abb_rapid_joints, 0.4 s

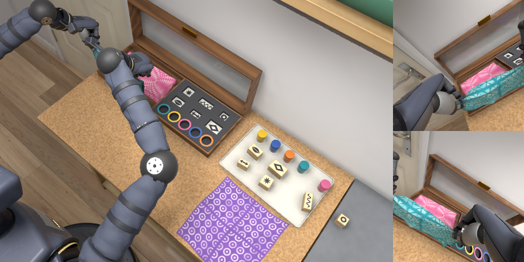R joints 113 5 -85 68 -104 85 -109, 623 61 187, 2 14 -99, 100 -9 0, 0, tips 15 38 125, 17 52 126, 7 45 63, -10 43 56, -22 42 51. L joints 109 46 -80 77 87 -80 30, 641 259 188, -1 -13 -99, -100 9 0, 0, tips 16 -38 126, 18 -52 126, 7 -45 63, -10 -43 56, -22 -42 51. Torso joints 461. Base. Camera 123 -504 1081, 43 27 -86, 57 -82 2
T_ROB_R: MoveAbsJ [112.8,5.4,-84.8,67.6,-103.7,84.5,-109.3], vmax, fine, tool0;
T_ROB_R: g_MoveTo 0.0;
T_ROB_R: Set_thumb [15.0,38.5,125.4];
T_ROB_R: Set_index [17.2,51.6,125.7];
T_ROB_R: Set_middle [6.5,44.9,62.6];
T_ROB_R: Set_ring [-10.0,43.1,55.9];
T_ROB_R: Set_little [-21.7,41.6,51.2];
T_ROB_L: MoveAbsJ [108.8,46.1,-80.0,77.2,86.6,-79.7,29.7], vmax, fine, tool0;
T_ROB_L: g_MoveTo 0.0;
T_ROB_L: Set_thumb [15.8,-37.7,125.9];
T_ROB_L: Set_index [17.8,-52.0,125.9];
T_ROB_L: Set_middle [6.6,-44.7,62.8];
T_ROB_L: Set_ring [-10.1,-42.7,55.8];
T_ROB_L: Set_little [-21.8,-41.7,51.0];
Set_torso [461.0];
Set_base [0.0,0.0,0.0];

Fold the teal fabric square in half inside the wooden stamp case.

T_ROB_R: MoveAbsJ [113.2,8.0,-84.6,77.5,-103.5,86.8,-102.3], vmax, fine, tool0;
T_ROB_R: Set_thumb [16.8,55.4,119.5];
T_ROB_R: Set_index [19.2,36.6,120.2];
T_ROB_R: Set_middle [6.5,45.0,62.5];
T_ROB_R: Set_ring [-10.2,43.4,55.7];
T_ROB_R: Set_little [-21.0,40.7,51.9];
T_ROB_L: MoveAbsJ [109.8,52.0,-81.2,87.2,87.8,-79.8,33.9], vmax, fine, tool0;
T_ROB_L: Set_thumb [16.2,-57.0,119.8];
T_ROB_L: Set_index [19.3,-36.2,120.0];
T_ROB_L: Set_middle [6.6,-44.5,63.4];
T_ROB_L: Set_ring [-10.2,-42.7,55.7];
T_ROB_L: Set_little [-21.4,-41.7,51.1];
